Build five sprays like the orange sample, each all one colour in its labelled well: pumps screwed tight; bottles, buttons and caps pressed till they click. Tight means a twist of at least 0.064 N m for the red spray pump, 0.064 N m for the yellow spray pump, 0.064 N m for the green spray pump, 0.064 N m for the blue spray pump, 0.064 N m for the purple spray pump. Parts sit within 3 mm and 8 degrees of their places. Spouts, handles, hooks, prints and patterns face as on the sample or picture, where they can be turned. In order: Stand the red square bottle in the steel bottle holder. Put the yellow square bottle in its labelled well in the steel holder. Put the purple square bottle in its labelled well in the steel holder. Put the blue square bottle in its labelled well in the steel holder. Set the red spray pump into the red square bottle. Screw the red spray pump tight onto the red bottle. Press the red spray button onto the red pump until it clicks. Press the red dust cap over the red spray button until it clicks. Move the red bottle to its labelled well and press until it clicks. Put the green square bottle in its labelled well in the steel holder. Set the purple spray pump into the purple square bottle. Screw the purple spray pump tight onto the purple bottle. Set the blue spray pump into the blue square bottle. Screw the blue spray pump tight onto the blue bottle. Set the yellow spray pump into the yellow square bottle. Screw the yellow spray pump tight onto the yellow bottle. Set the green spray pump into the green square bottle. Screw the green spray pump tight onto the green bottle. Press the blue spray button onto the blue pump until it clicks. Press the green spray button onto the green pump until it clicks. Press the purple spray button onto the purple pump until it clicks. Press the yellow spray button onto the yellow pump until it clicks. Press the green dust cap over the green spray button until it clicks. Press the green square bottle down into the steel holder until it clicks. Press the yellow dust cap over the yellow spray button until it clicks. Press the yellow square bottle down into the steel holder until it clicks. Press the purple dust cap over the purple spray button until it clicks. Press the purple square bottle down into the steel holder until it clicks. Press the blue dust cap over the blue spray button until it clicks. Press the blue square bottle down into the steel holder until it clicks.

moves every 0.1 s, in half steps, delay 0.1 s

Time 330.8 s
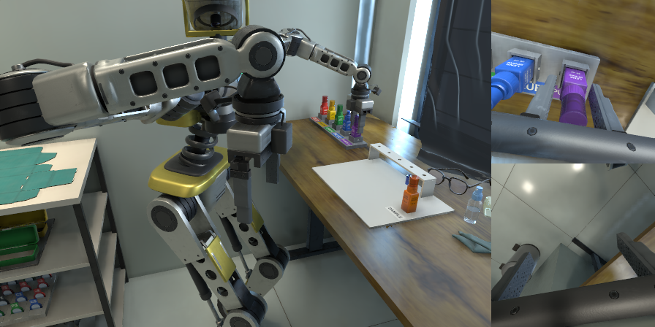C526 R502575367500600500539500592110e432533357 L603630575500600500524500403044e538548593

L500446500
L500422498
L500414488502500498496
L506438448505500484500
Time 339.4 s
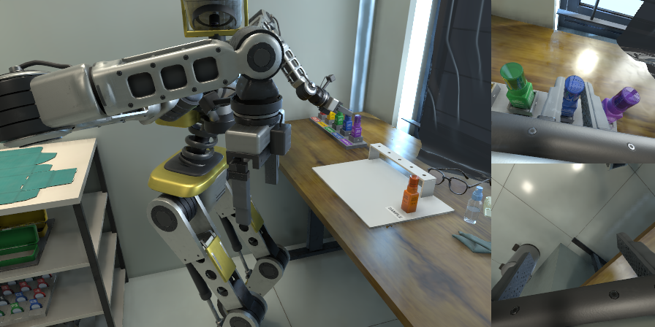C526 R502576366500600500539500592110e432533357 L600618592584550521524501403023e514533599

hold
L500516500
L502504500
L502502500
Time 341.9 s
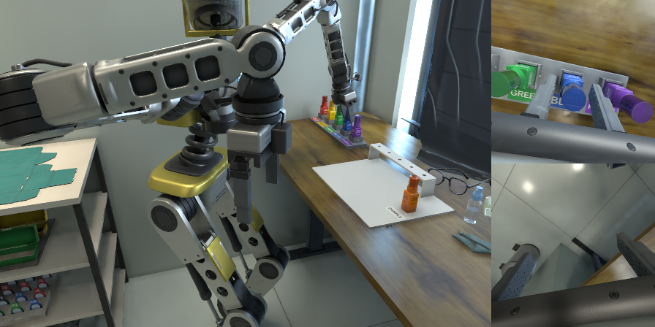C526 R502576367500600500539500592110e432533357 L600625592527596506523500403045e562511559

L494516500493500534500e541548463
L496522500495500526500e524542489
L498518500497500516500e512530502
Le504512502
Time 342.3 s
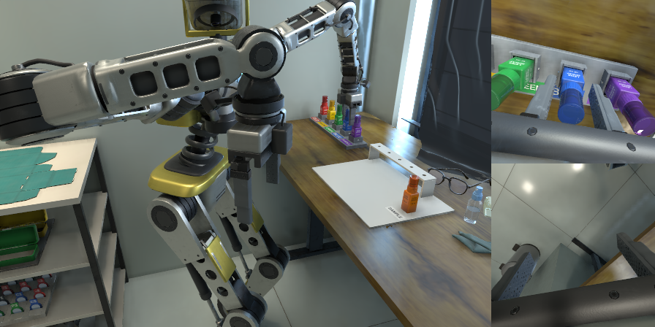C526 R502576367500600500539500592110e432533357 L599629592503600501523500403045e571520550

hold
hold
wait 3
L500500502
hold
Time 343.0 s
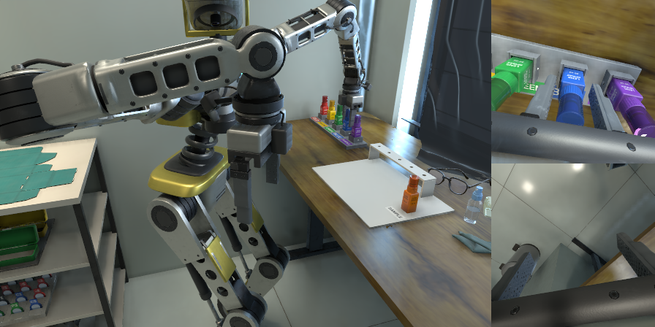C526 R502576367500600500539500592110e432533357 L599629592500600501523501403045e572522551

L500500502
hold
hold
L500500500500500500460
L500500500500500500460
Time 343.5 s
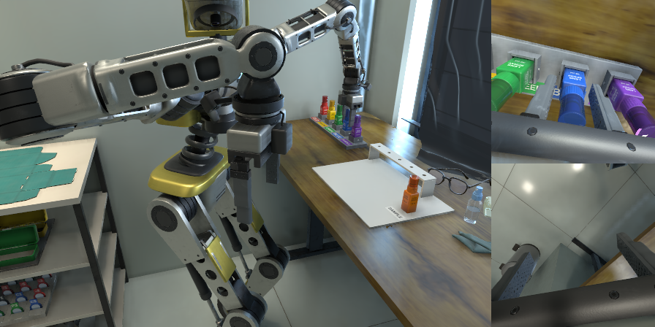C526 R502576367500600500539500592110e432533357 L599629592500600501523501403045e572522551

L500500500500500500470
hold
L500502500
L498510500
L496518502
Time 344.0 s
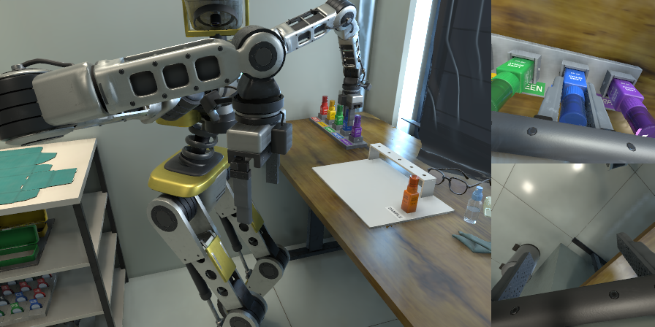C526 R502576367500600500539500592110e432533357 L599629592500600501523501403027e572522551

L494526502e495510520
L494532502
L494534502498498502500
L492532502
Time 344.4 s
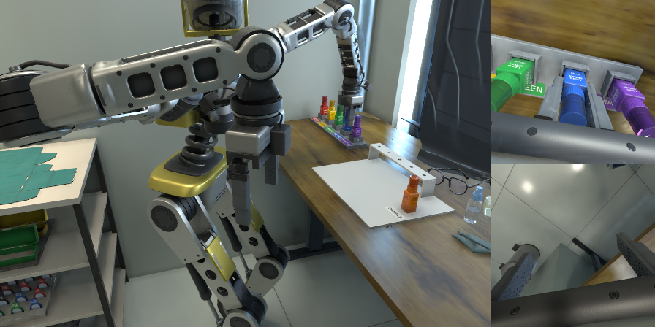C526 R502576366500600500539500592110e432533357 L599630592501600501522501403027e571522553

hold
hold
L496516500e496502510
L500504498e492492512
L500500498
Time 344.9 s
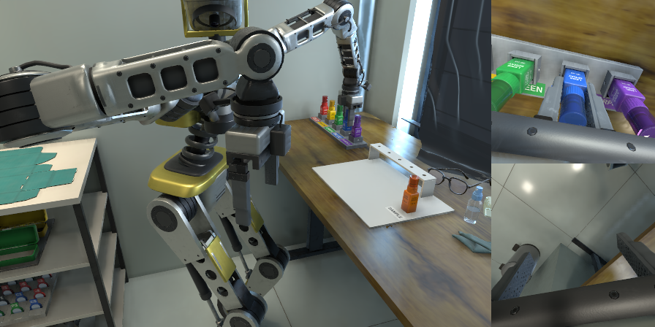C526 R502576366500600500539500592110e432533357 L599630592501600501522500403027e570521554

L500500498500498502517
hold
hold
hold
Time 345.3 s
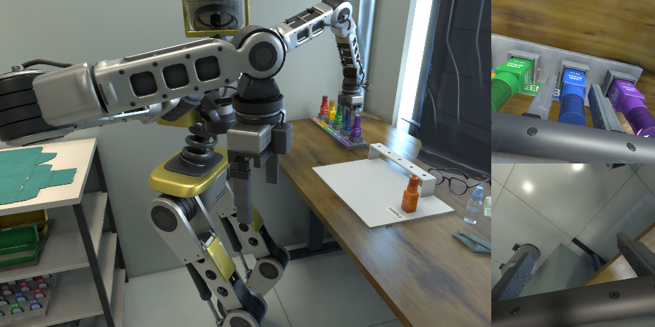C526 R502576367500600500539500592110e432533357 L599630592501600501523500403044e570521555

L498496500
L500472500e486476506
L500442500500500500506e474454509
L500416500e462436509
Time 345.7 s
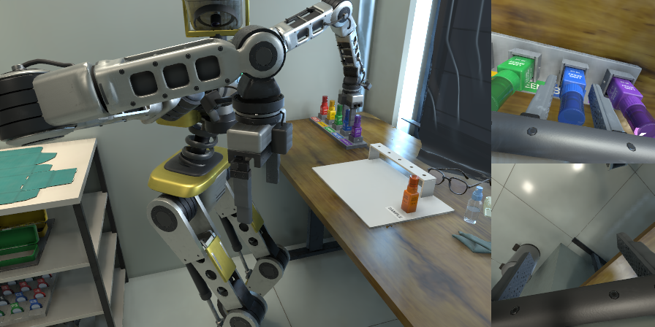C526 R502575367500600500539500592110e432533357 L599627592500600501523501403044e569519555

L506402502e456434507
L520400505e458446511
L532406509e464464515
L532426509e476480515
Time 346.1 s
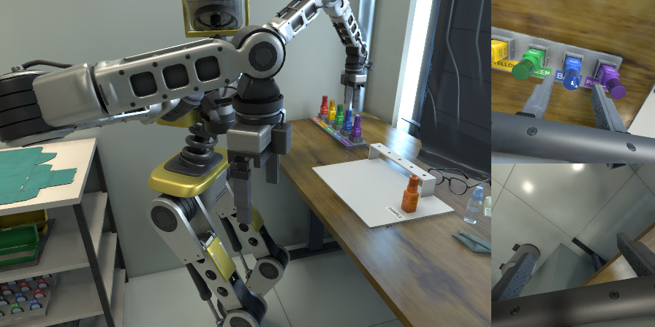C526 R502576367500600500539500592110e432533357 L601607593500600500523500403050e560505557

L524450507e486492512
L514476502
L506494500
hold
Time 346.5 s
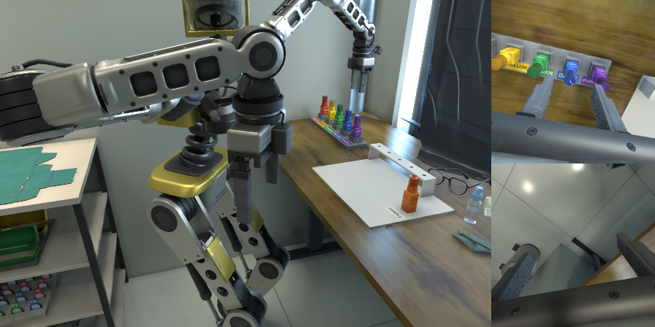C526 R502576367500600500539500592110e432533357 L606595594500600501523501403050e556502559

hold
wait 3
L498502500
hold
hold
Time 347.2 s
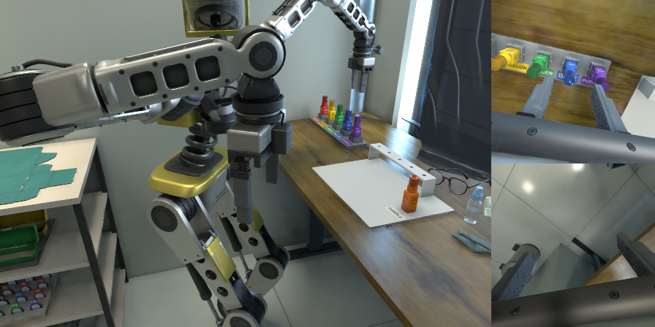C526 R502576367500600500539500592110e432533357 L606596594500600501523500403050e556503559

hold
hold
hold
hold
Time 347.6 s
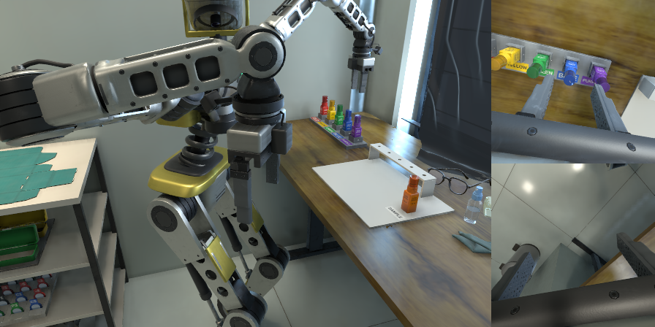C526 R502576367500600500539500592110e432533357 L606596594500600501523500403050e556502559

hold
hold
hold
hold
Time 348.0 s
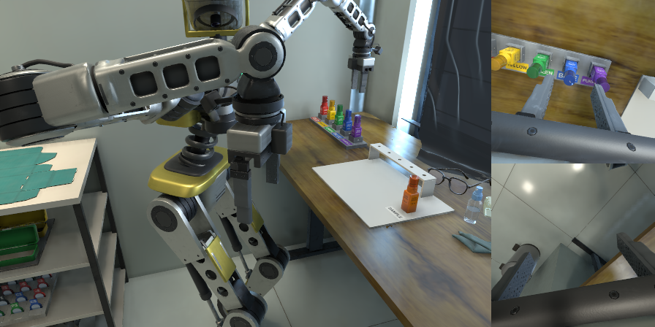C526 R502576367500600500539500592110e432533357 L606596594500600500523500403050e556502559

done
